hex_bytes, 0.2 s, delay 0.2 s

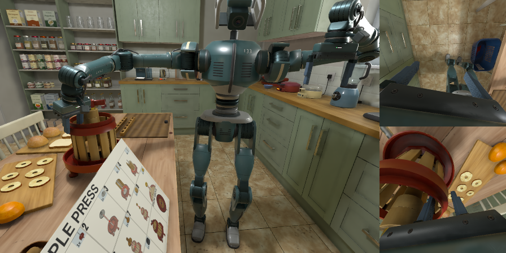R -444 263 657, -30 94 19, -43 5 -90, 39. L 470 71 648, 0 100 0, -99 0 16, 110. Base. Camera 490, 1 35 93, 100 -2 0

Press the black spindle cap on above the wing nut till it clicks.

7967F2837881757969A48800800800800800800000800800800
